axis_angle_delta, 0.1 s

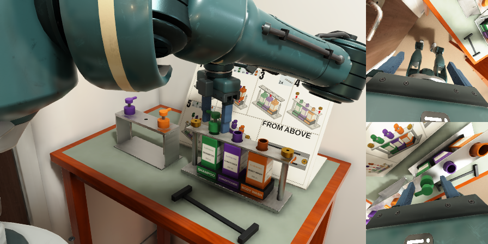R 452 -297 916, -1 0 -100, -78 -62 1, 65. L 279 73 1136, 0 0 -100, 0 -100 0, 110. Base. Camera -291 -303 1257, 90 10 -42, 12 -99 1

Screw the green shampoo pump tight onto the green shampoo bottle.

right position: 0.0 0.0 0.0; rotation: 0.00 0.00 1.00 26.9
left position: 0.0 0.0 0.0
base: 0.0 0.0 0.0
